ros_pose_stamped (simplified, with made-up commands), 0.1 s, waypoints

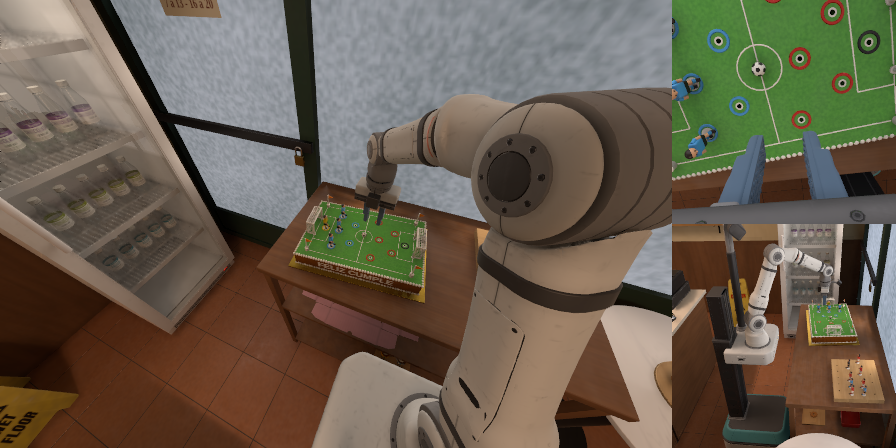R 474 260 207, 0 1 -100, -5 -100 -1, 29. Base. Camera -2 181 679, 64 26 -72, 38 -92 0
pose: {position: {x: 0.4741, y: 0.2598, z: 0.2071}, orientation: {x: -1.000, y: 0.023, z: 0.001, w: 0.005}}
gripper: {position: 0.0292}
base: {forward: 0.0000, left: 0.0000, turn_left: 0.000}

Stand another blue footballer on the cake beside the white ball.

pose: {position: {x: 0.5275, y: 0.0893, z: 0.1843}, orientation: {x: -0.975, y: 0.221, z: -0.001, w: 0.002}}
base: {forward: 0.0004, left: 0.0000, turn_left: 0.000}
